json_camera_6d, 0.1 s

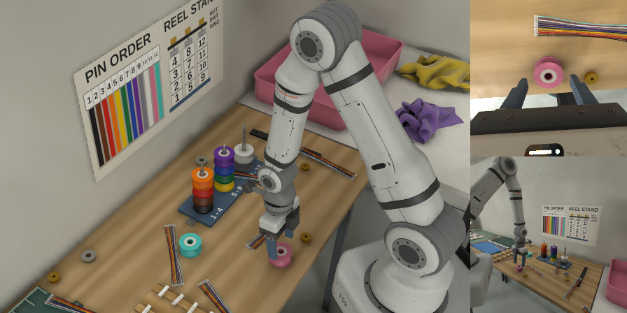R 111 212 1358, 8 79 61, 54 -55 63, 70. Base. Camera 1896, 1 -75 -66
{"arm": {"position": [0.111, 0.212, 1.358], "rotation": [-0.834, -0.281, 0.474, 0.545, -0.552, 0.631], "gripper": 0.070}, "base": [0.000, 0.000, 0.000]}

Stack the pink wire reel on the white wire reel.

{"arm": {"position": [0.111, 0.226, 1.370], "rotation": [-0.834, -0.280, 0.475, 0.544, -0.552, 0.631], "gripper": 0.070}, "base": [0.000, 0.000, 0.000]}
